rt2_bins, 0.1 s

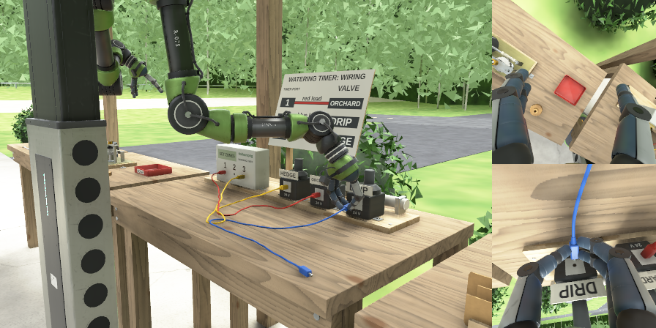R 455 -494 68, 33 7 -94, 4 100 8, 8, tips 0 -12 144, 12 13 146, -12 13 146. L 511 656 386, 46 9 -88, 43 -90 12, 126, tips 0 75 145, 12 -74 147, -12 -74 147. Base. Camera -496 -1077 373, 68 71 -17, 72 -69 -1

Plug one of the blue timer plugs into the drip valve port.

0 128 127 128 130 137 132 255 128 128 128 128 128 128 128 128 128 128 128 128 128 128 128 0 128 128 128 128 128 128 128 128 128 128 128 128
